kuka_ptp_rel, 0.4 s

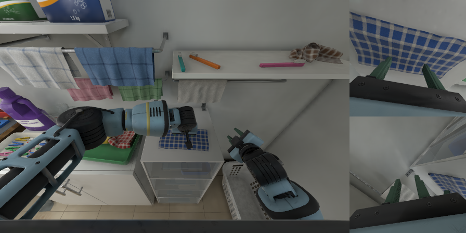R joints 18 27 -15 138 -7 -72 -25, 478 -263 983, 91 -7 -41, -32 52 -79, 35. L joints 98 5 -97 81 60 -75 78, 538 -46 906, 38 -3 -93, 7 100 0, 78. Torso joints 472. Base. Head 0 43. Camera 152 0 1397, 73 0 -68, 0 -100 0

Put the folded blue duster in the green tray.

L: PTP_REL {A1 -0.47, A2 -0.20, A3 -0.23, A4 -0.44, A5 -0.40, A6 0.37, A7 0.01}
